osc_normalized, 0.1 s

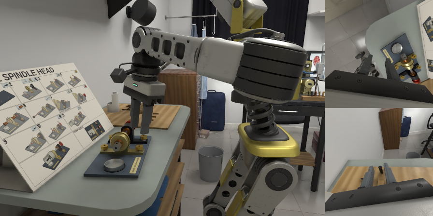R 517 -456 961, 15 -89 -43, -99 -17 0, 28. L 352 320 1031, 15 0 -99, 72 -69 11, 37. Base. Camera 216 874 1229, 13 -96 -26, -99 -13 -2

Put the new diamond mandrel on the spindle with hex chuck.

[0.004, -0.027, -0.053, 0.000, 0.000, 0.000, 0.49, 0.000, 0.000, 0.000, 0.000, 0.000, 0.000, 0.32, 0.000, 0.000, 0.000]
